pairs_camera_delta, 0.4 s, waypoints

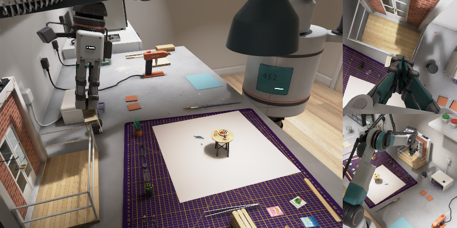R -199 -31 561, -16 92 36, -38 -39 84, 2. Camera 442, -4 -85 -52

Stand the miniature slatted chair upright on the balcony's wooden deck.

position x=-67 y=+21 z=-4 rotation rx=+0.2 ry=+6.1 rz=+4.0 grip=-2
